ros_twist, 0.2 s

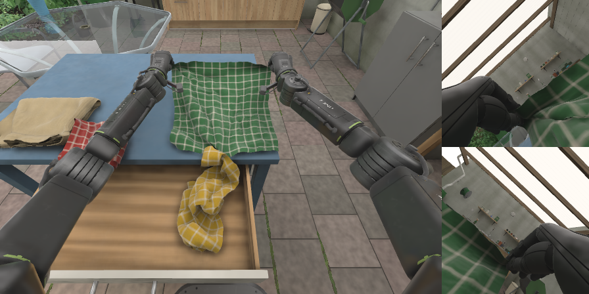R 809 -184 911, 80 5 -60, 60 4 80, 0, tips 12 39 105, 18 44 106, 4 38 105, -10 39 103, -23 40 92. L 819 182 911, 80 -4 -60, -60 3 -80, 0, tips 10 -37 105, 19 -41 105, 3 -43 106, -10 -38 102, -23 -40 92. Base. Head 0 50. Camera 133 0 1263, 64 0 -77, 0 -100 0

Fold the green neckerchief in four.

right_twist: {linear: {x: -0.039, y: 0.004, z: 0.003}, angular: {x: 0.00, y: 0.00, z: 0.00}}
right_gripper: {position: 0.000}
right_thumb: {thumb_x: 0.000, thumb_y: 0.000, thumb_z: 0.000}
right_index: {index_x: 0.000, index_y: 0.000, index_z: 0.000}
right_middle: {middle_x: 0.000, middle_y: 0.000, middle_z: 0.000}
right_ring: {ring_x: 0.000, ring_y: 0.000, ring_z: 0.000}
right_little: {little_x: 0.000, little_y: 0.000, little_z: 0.000}
left_twist: {linear: {x: -0.038, y: 0.005, z: 0.001}, angular: {x: 0.01, y: 0.01, z: 0.01}}
left_gripper: {position: 0.000}
left_thumb: {thumb_x: 0.000, thumb_y: 0.000, thumb_z: 0.000}
left_index: {index_x: 0.000, index_y: 0.000, index_z: 0.000}
left_middle: {middle_x: 0.000, middle_y: 0.000, middle_z: 0.000}
left_ring: {ring_x: 0.000, ring_y: 0.000, ring_z: 0.000}
left_little: {little_x: 0.000, little_y: 0.000, little_z: 0.000}
cmd_vel: {linear: {x: 0.046, y: -0.008}, angular: {z: 0.00}}
head: {pan: 0.00, tilt: 0.00}
